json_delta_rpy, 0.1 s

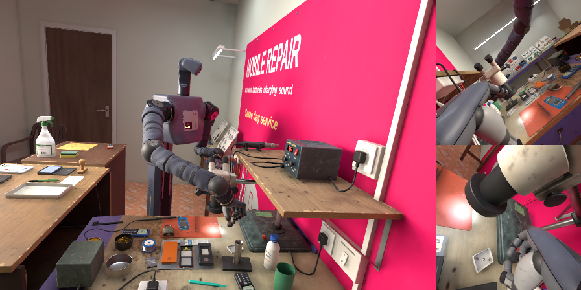R 626 -265 115, 26 4 -96, -16 99 0, 1, tips 17 35 106, 18 58 108, 6 44 74, -10 40 66, -21 39 59. L 309 -18 169, 32 -53 -79, -41 67 -62, 96, tips 15 12 123, 21 -106 124, 4 -106 125, -13 -107 122, -28 -104 102. Base. Camera 1062 -1046 630, -56 80 -21, 80 59 9

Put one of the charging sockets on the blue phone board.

{"right": {"position": {"x": 2.5, "y": 5.3, "z": 0.9}, "rotation": {"roll": -0.1, "pitch": 0.8, "yaw": 0.4}, "grip": 0.00, "middle": {"middle_x": 0.2, "middle_y": 0.2, "middle_z": -1.2}}}
